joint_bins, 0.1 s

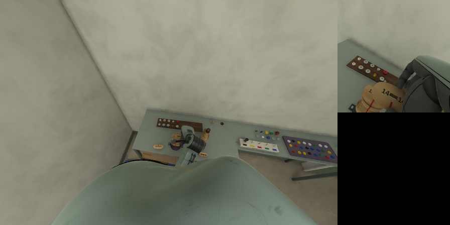R joints 74 -9 129 23 -88 -17, 285 -328 268, 13 11 -98, 67 -75 0, 26, tips 22 25 129, 22 87 130, 8 54 76, -14 52 67. Torso joints 829. Base. Head -40 54. Camera 86 -46 1020, 46 -38 -80, -64 -77 0

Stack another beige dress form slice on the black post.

121 130 125 123 131 135 24 128 128 128 128 128 128 128 128 128 128 128 128 128 128 128 128 128 128
